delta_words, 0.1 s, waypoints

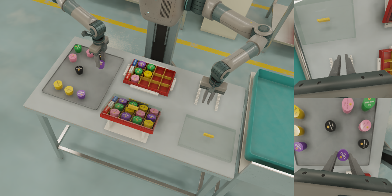R -180 1189 1087, 0 100 0, 45 0 89, 46. L 428 1174 830, 0 100 0, -95 0 31, 17. Base. Camera 1277, 7 81 58, 100 -8 0

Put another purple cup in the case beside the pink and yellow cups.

R right 140 up 10 near 40 cw 18 close 2 L right 1 down 1 near 1 tipaway 0 B500500500
